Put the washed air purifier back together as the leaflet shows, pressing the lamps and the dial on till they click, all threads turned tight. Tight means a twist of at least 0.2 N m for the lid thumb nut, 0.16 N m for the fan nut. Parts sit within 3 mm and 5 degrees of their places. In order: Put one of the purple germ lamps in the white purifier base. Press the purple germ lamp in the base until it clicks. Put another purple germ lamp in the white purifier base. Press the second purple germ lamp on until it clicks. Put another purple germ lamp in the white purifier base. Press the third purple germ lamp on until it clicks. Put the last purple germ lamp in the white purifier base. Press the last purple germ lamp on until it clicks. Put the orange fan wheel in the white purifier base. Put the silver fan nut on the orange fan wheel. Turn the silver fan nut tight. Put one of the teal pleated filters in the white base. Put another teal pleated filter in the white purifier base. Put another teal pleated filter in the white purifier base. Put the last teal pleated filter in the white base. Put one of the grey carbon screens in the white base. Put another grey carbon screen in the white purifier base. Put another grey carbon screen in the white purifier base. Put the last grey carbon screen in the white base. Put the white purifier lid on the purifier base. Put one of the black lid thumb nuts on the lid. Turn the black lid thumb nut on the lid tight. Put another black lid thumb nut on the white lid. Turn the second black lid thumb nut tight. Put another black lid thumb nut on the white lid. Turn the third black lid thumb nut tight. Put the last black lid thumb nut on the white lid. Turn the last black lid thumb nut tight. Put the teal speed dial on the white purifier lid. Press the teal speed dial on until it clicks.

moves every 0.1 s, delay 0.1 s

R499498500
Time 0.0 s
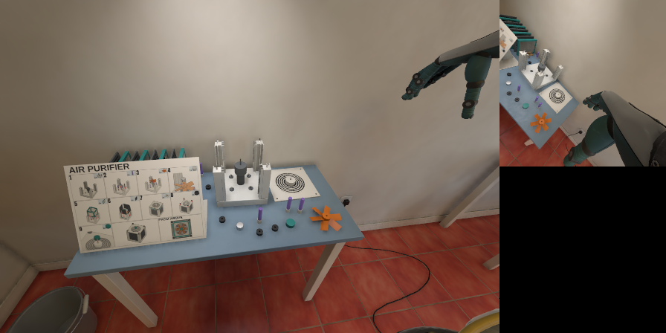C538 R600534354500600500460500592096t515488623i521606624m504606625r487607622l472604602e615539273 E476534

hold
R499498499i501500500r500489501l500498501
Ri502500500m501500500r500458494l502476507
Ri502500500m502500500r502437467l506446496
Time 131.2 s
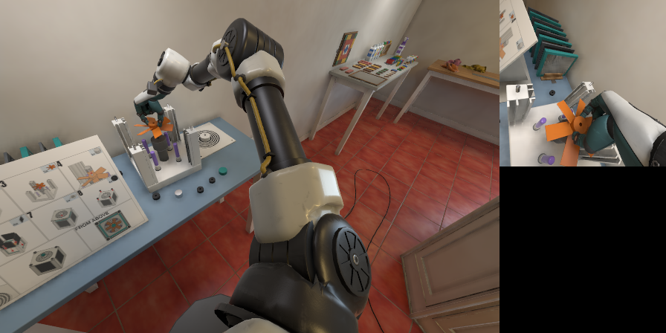C545 R422600398500600500401500513016t516525624i516568625m506545563r490543556l478542551e501526345 E436542

R501502498
R501503498
R501504498
R501504498
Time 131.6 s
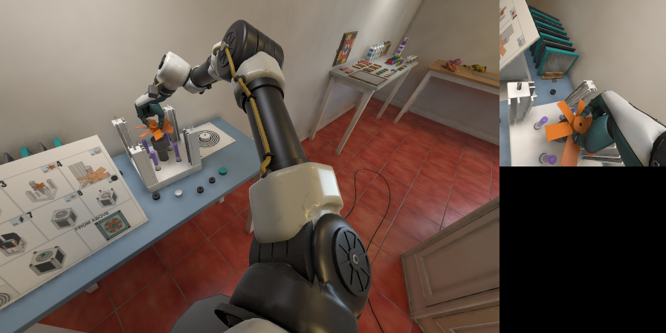C545 R422602398500600500401500513016t516525624i516568625m506545563r490543556l478542551e501527345 E436542

R501503498
R501503498
R501503498500500500500
R501503498
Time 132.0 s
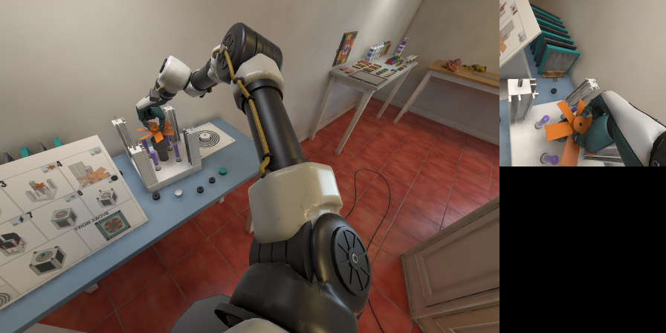C545 R422604398500600500401500513016t516525624i516568625m506545563r490543556l478542551e500528345 E436542

R500503499
R500504498
R501503498
R501503498
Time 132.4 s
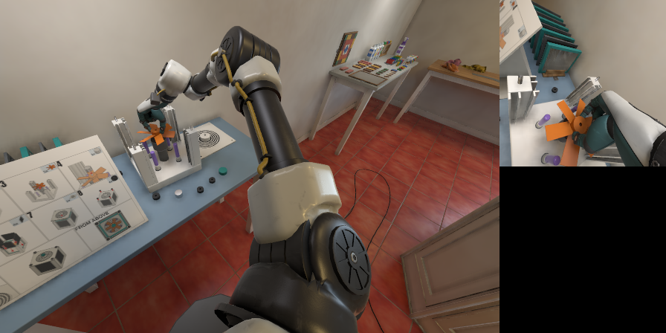C545 R422607398500600500401500513016t516525624i516568625m506545563r490543556l478542551e500529345 E436542

R501503499
R501503498
R501503498
R501504498t500514496
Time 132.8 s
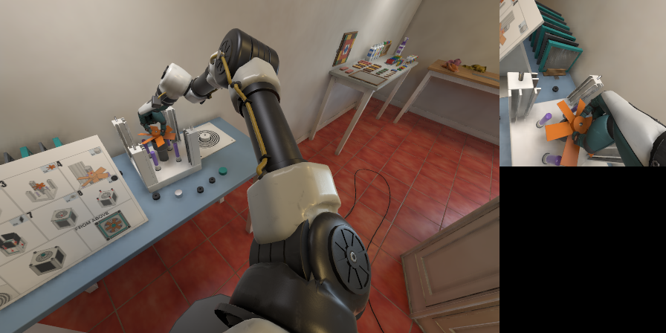C545 R422609398500600500401500513016t516525624i516568625m506545563r490543556l478542551e499530345 E436542

R500504499
R500502499
R501498498
hold
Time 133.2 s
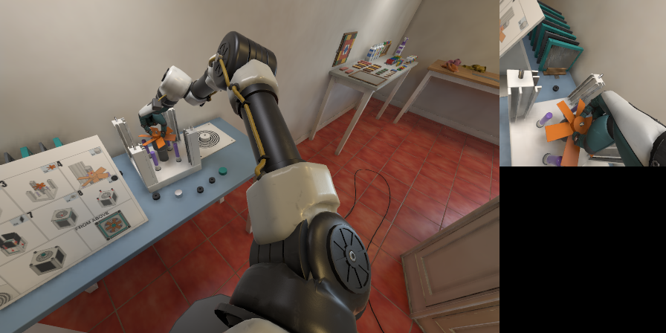C545 R422610398500600500401500514017t515525624i516567625m506545563r490543556l478542551e498531346 E436542

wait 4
Rt501510498i501491498
Rt500502500i500498500
Rt500498500i500502500
Rt500497500i500503500
Rt500494500i500507500m500500501r500500501l500500501
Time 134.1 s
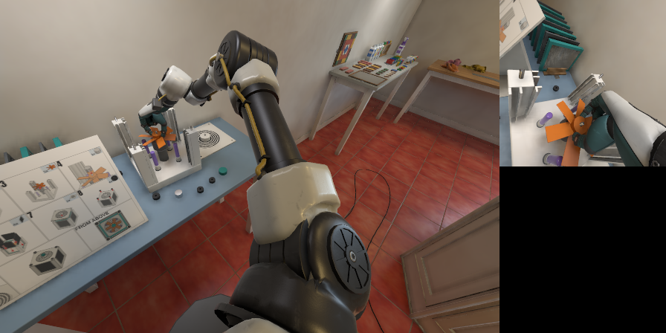C545 R422610398500600500401500513019t515523624i515569625m506545563r490543556l478542551e499530346 E436542

Rt500493500i500508500m500499505r500498504l500499504
Rm500498507r500497505l501497504
Rt501496500i500502500m500498508r500498506l500499504
Rt501499500m500500506l500500502
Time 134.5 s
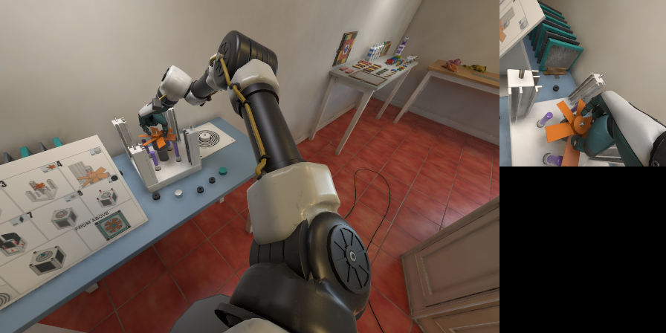C545 R422610398500600500401500513029t515517624i515577625m506544567r490541559l478540554e499530345 E436542

Rm500500504l500500502
R501495499t500501500r500500502
R501489499m500500501r500500502l501500502
R500483498r500500502
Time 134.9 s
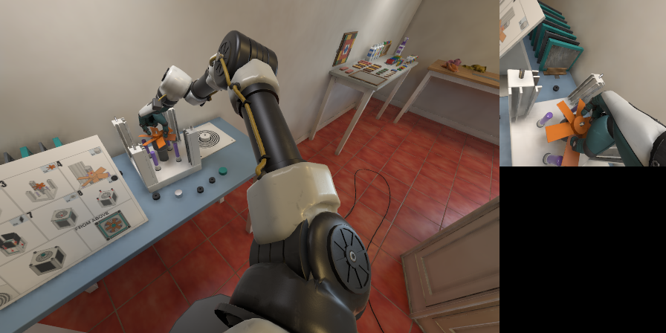C545 R422610398500600500401500513029t515516624i515577625m506543573r490540563l478539557e499530345 E436542

R500480498r500500502l500500502
R501482498
R501489498l500500501
Rl501500501
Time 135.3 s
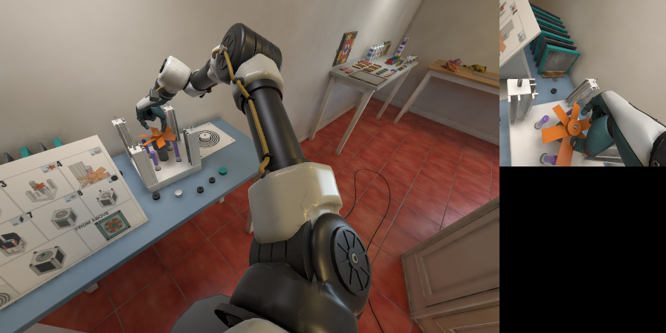C545 R422603398500600500401500513029t515516624i515577625m506544574r490540566l478539559e500527345 E436542

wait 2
Ri500501500
Rt499496501i501506501m499500507
Rt499486502i503516502m499508528
Rt500478500i505520500m499534546
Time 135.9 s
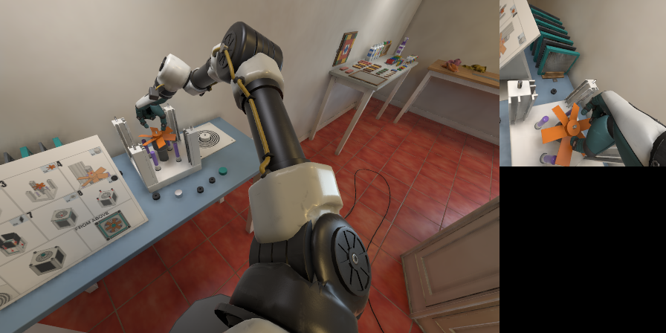C545 R422603398500600500401500513031t515515624i516579626m506543576r490540566l479539560e501527345 E436542

Rt500477498i505520498m501556541
Ri504513497m501550521
Ri503507498m501532504
hold
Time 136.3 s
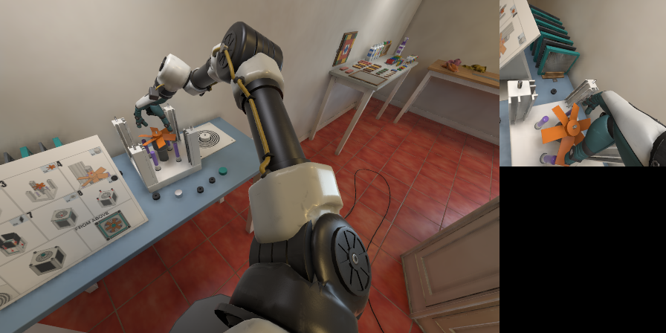C545 R422603398500600500401500513093t515490624i521603625m506593626r490540566l479539560e501527345 E436542

hold
hold
hold
R501491498500499500500t500506501i501496501m500496500
R503483496500498500500t500516501i501484501m500488500
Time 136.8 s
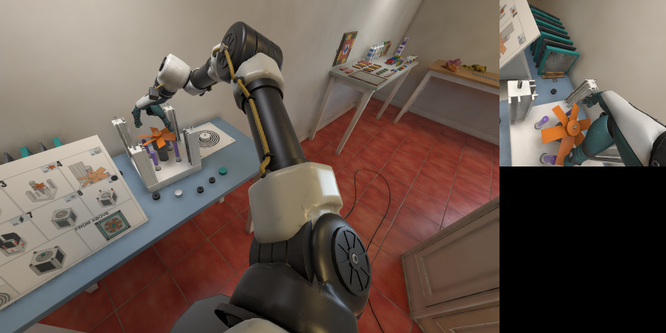C545 R422603398500600500401500513096t515488623i523606624m507606625r490540566l479539560e500527345 E436542

R508475487500493500500t500515501i500484501m500488500
R514472478500488500500t500512500i500487500m500488500
R519479470500484500500t500513500i500488500m500488500
R523491464500482500500t500513500i500488500m500488500
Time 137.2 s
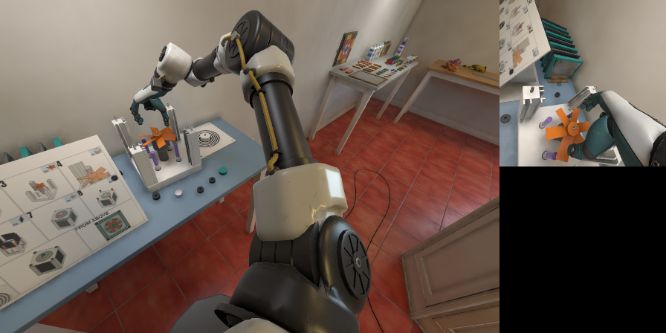C545 R425594393500600500400500503071t515504624i524589625m507593625r490540566l479539560e506523344 E436542

R525497462500481500500t500506500i500495500m500488500
R527499462499481499500t500503500i500495500m500495500
R529500461499480499500t500502500m500495500
R528502461499481500500m500499500
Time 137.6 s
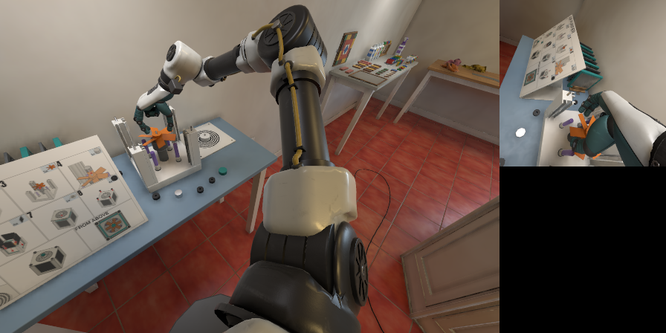C545 R435592378500600500403500476049t515515624i524579625m506579625r490540566l479539560e521521345 E436542

R521506465500483500500t500502500m500498500
R514513471500486499500t501504500i500498500m500498500
R507528479499491499500t501500500i500499500m500499500
R503543487499495500500t500500499i500501500
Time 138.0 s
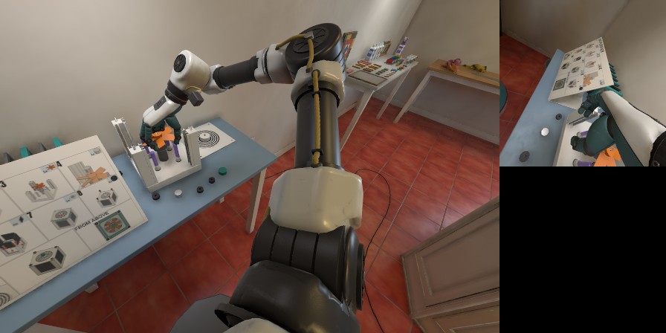C545 R444596364500600501412500452044t515517624i524576625m506577625r490540566l479539560e531526346 E436542

R502551493500497500500t500499500i500501500
R502553495500498500500
R501551496
R501546497
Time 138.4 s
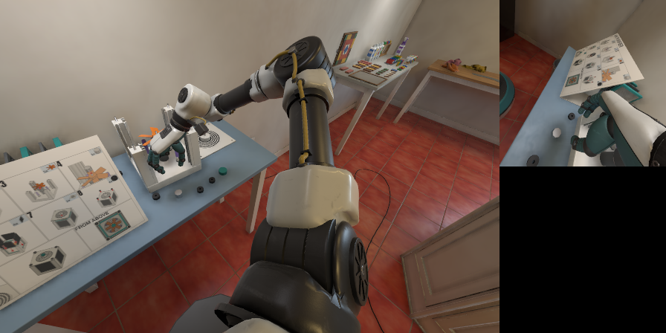C545 R445617360500600500415500447044t515517624i524576625m506576625r490540566l479539560e527531348 E436542

R501533499501500500500
R501519499
R501508499
hold
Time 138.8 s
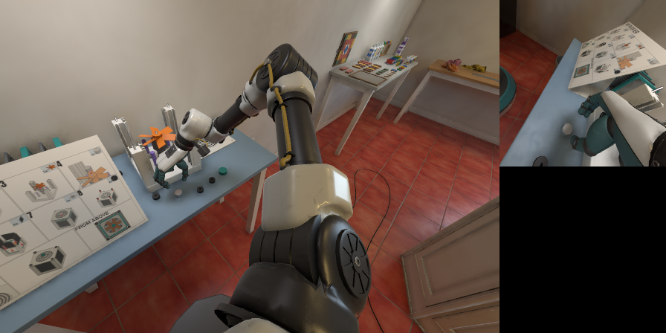C545 R445633360500600500415500447044t515517624i524576625m506576625r490540566l479539560e520535349 E436542

hold
hold
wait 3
R500502498
R500507498
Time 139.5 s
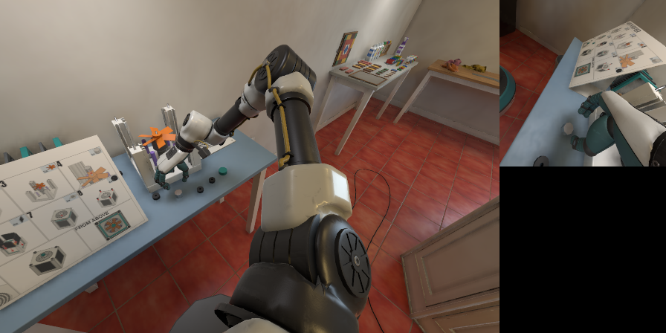C545 R445634360500600500415500447044t515517624i524576625m506576625r490540566l479539560e519535349 E436542

R501515498
R501520498
R501523498
R501521499
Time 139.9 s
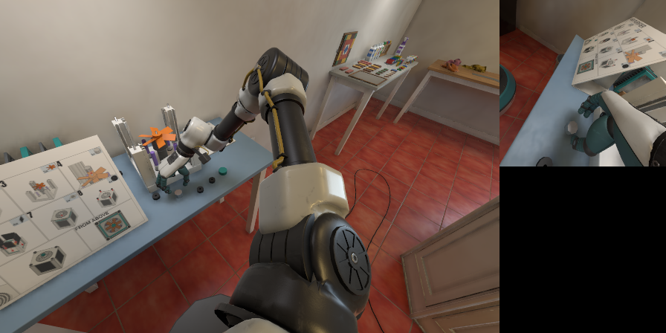C545 R445640360500600500415500447044t515517624i524576625m506576625r490540566l479539560e515537350 E436542

R501516499
R501509499
R500504499
hold
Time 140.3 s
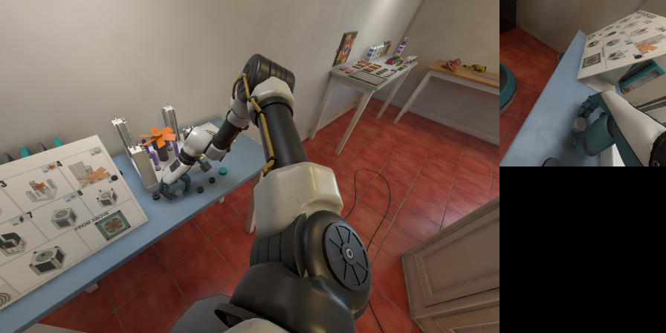C545 R445648360500600500415500447044t515517624i524576625m506576625r490540566l479539560e510540350 E436542

hold
hold
hold
Rt500505500i500495500m500495500
hold
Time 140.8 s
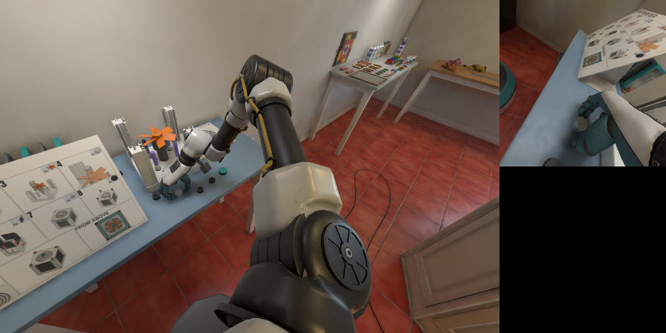C545 R445649360500600500415500447043t515518624i524576625m506576625r490540566l479539560e509540350 E436542

Rt500505500i500495500m500495500
Rt500504500i500495500m500495500
Rt500504500i500495500m500495500
Rt500504500i500495500m500495500
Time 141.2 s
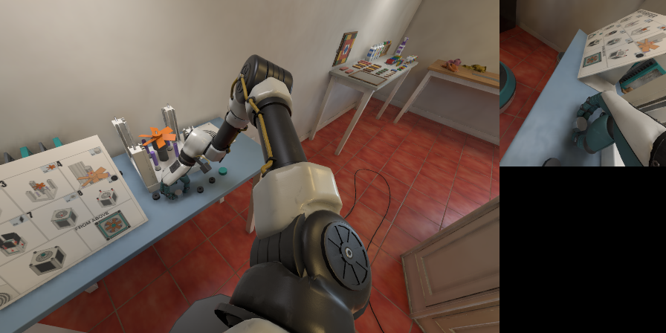C545 R445649360500600500415500447030t515524624i524569625m506569625r490540566l479539560e509540350 E436542

Rt500504500i500495500m500495500
Rt500505500i500495500m500495500
Rt499500500i500499500m500495500
R501498498t500504499i499498499m500499499
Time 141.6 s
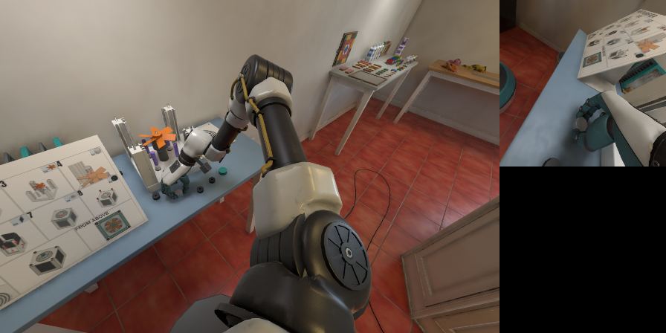C545 R445649360500600500415500447022t515526625i524564626m506564626r490540566l479539560e509540350 E436542

Rt500510497i499496498m500497498r500500498l500500498
Rt501515496i499494498m500496497r500500497
Rt501511497i499495499m500496498r500500497l501500497
Rm499495498r500500497
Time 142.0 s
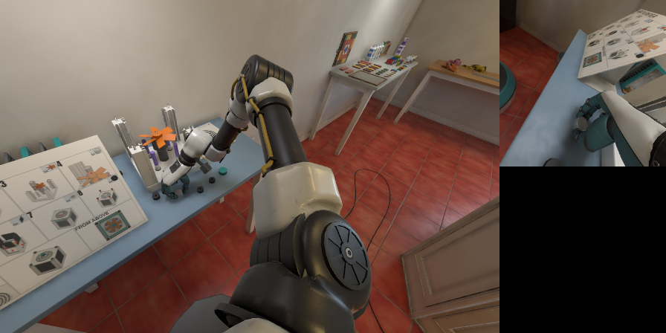C545 R445649360500600500415500447020t515528624i524564625m507564625r490540564l479539558e509540350 E436542

Rr500500497l501500498
Ri499494498r500500497l500500498
Rr500500497l500500498
Rr500500497l500500498
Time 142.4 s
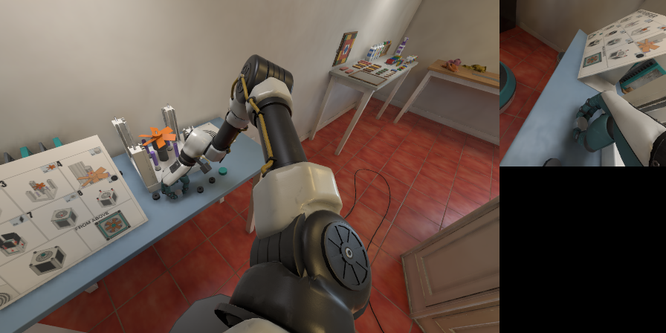C545 R445649360500600500415500447020t515528624i523564625m506564625r490540561l479540555e509540350 E436542

Rt501511497l500501498
Rr500501498l500501498
R501497499m500494498l500501498
R501491499500499500500i499493498
R500485499500497500500t501512497r499501499l500501499
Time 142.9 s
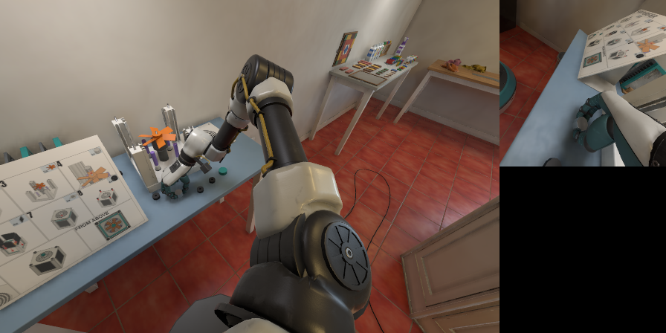C545 R445648360500600500415500447020t515528624i523564625m506564625r491541557l479541552e509540350 E436542

R500480499500492500500
R501476500500486500500r499501499
R502474500500483500500r500502499
R502475500500482500500t501513497
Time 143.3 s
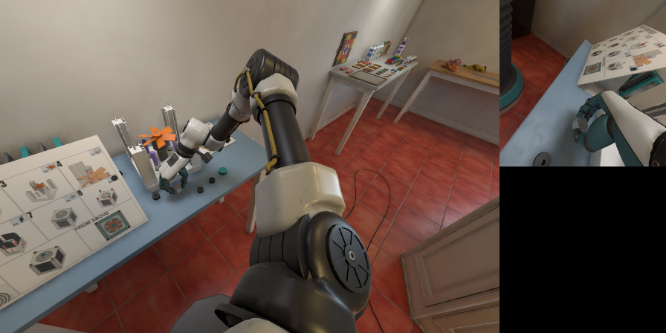C545 R445640360500600500424500435020t515528624i523563625m506563625r490542556l478542551e511537349 E436542

R503476501500481500500
R503477502500480500500
R504479502500480500500
R504480502500481499500
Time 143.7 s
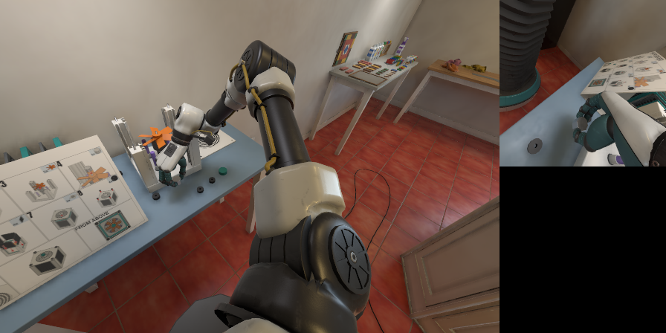C545 R446630361499600500446500416020t515529624i523564625m506564625r490543556l478542551e509534348 E436542

R505482502500481499500
R505483503500481500500
R506484504499481500500
R506485503500481500500
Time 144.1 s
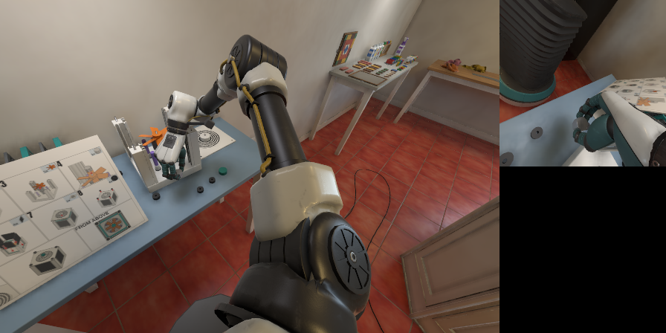C545 R448623363499600500472500404020t515529624i523564625m506564625r490543556l478542551e504532347 E436542

R506486503500481500500
R505486503500481499500
R505487503500481499500
R505487503500481500500
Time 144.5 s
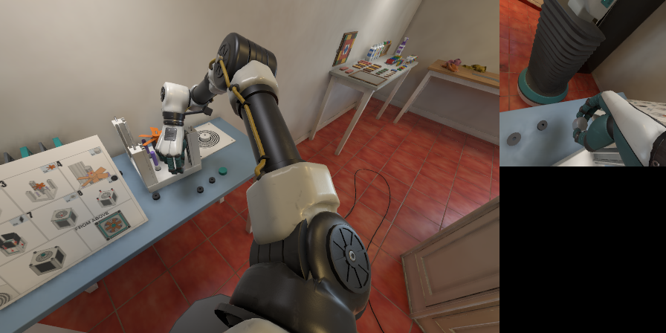C545 R451618365500600500501500400020t515529624i523564625m506564625r490543556l478542551e499531346 E436542

R506488503500481500500
R506488502500481500500
R506488502500481500500
R505488502501481500500
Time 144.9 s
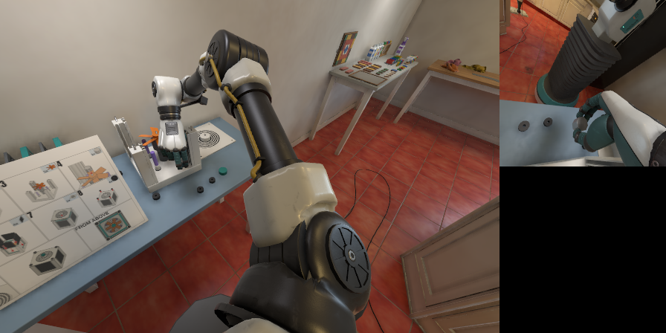C545 R453613367499600499530500404020t515529624i523564625m506564625r490543556l478542551e495530344 E436542

R505489502501481499500
R505489502500481499500
R505489501500481500500t500513496
R505489501500481500500
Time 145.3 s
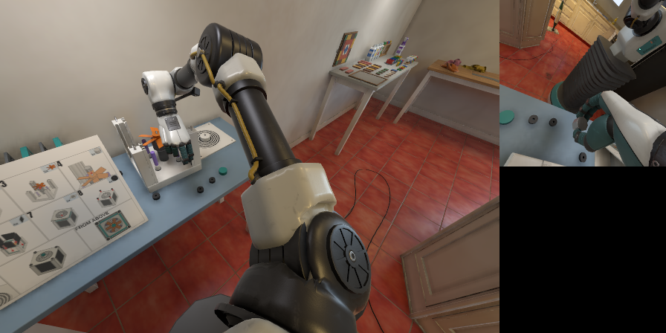C545 R455609369500600500556500417020t515529624i523564625m506564625r490543556l478542551e491528342 E436542

R505488501500481500500
R506489501500481500500
R506490501500481500500
R505490501501481500500
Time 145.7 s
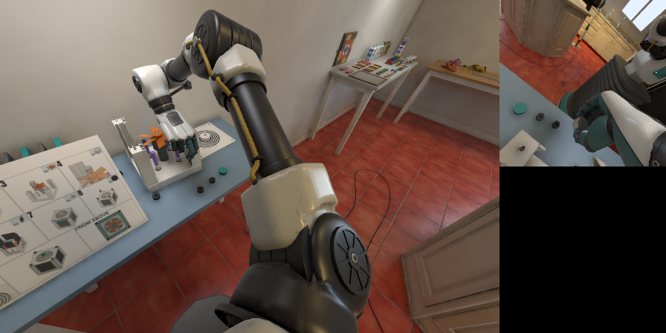C545 R457605370499600499577500436020t515529624i523564625m506564625r490543556l478542551e491524341 E436542

R504489501501481499500
R505489501500481499500
R505490501500481500500
R505491501500481500500
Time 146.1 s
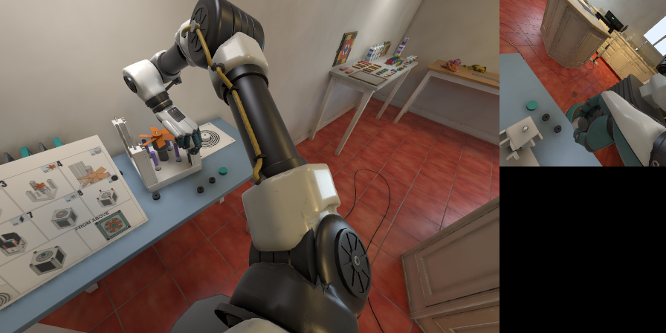C545 R459602371500600500592500461020t514529624i523564625m506564625r490543556l478542551e491519338 E436542

R504490501500481500500
R503490501500481500500
R503490501501481500500
R504490501501481500500
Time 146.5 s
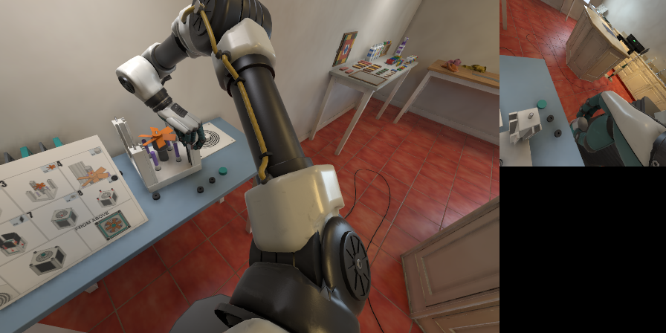C545 R461598372500600500599500489020t514529624i523564625m506564625r490543556l478542551e492513336 E436542

R504491502500481500500
R503491502500481500500
R502491502500481500500
R502491502500481500500
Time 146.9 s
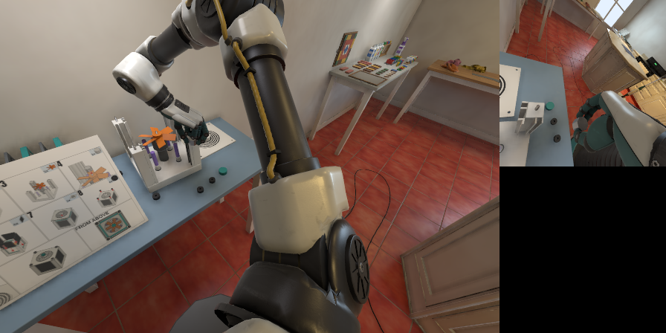C545 R462595373500600500598500518020t514529624i523564625m506564625r490543556l478542551e496508334 E436542

R502491502500481499500
R502491502501481500500
R501492502501481500500
R501492503500481500500
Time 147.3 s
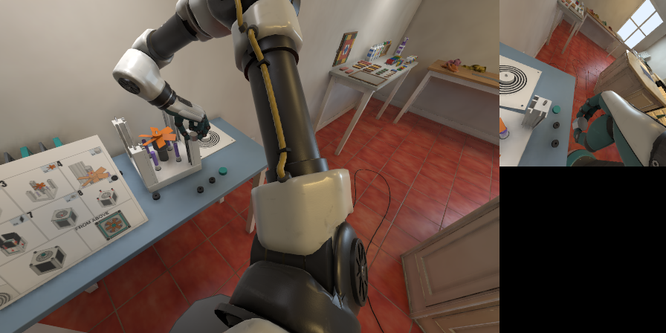C545 R462592375500600500589500545020t514529624i523564625m506564625r490543556l478542551e500504333 E436542

R500492503500481500500
R499492503500481500500
R499493503500481500500
R499493503501481500500
